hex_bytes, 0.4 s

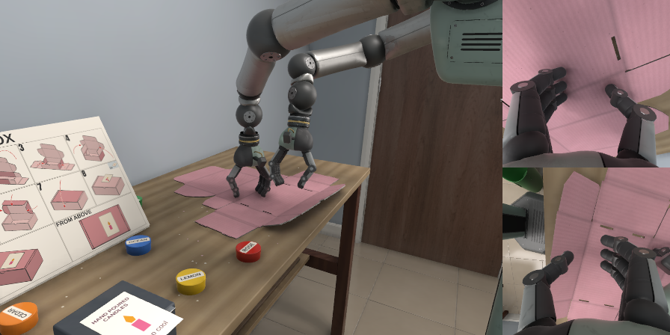R 114 334 933, -11 97 -23, -94 -3 34, 41, tips 0 -29 145, 23 30 146, 0 30 146, -23 30 146. L -1 403 1031, 1 100 1, -93 1 -37, 60, tips 0 39 144, 23 -38 146, 0 -38 146, -23 -39 146. Base. Camera 423, 0 30 95, 100 -2 0

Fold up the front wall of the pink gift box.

88064283469B5356A1A6880080080080080080080080080080080080080380280D800800800817800800800800800800800800800800800800800800800
